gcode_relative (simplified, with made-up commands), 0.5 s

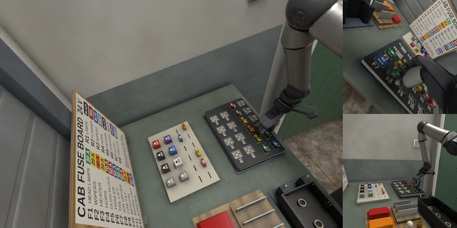R 199 -364 50, 2 3 -100, 100 6 2, 8, tips 13 25 105, 12 55 105, 6 36 58, -8 34 53. Base. Camera 563 -60 737, -7 -64 -77, -93 33 -19

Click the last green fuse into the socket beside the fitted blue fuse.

G91 G1 X-1.0 Y3.3 Z6.9 A0.0 B0.0 C0.0 S0.0
M100 (thumb) 0.1 7.1 -0.7
M100 (index) 1.1 -6.2 0.1
M100 (middle) 0.1 -0.1 3.8
M100 (ring) 0.0 0.1 1.1
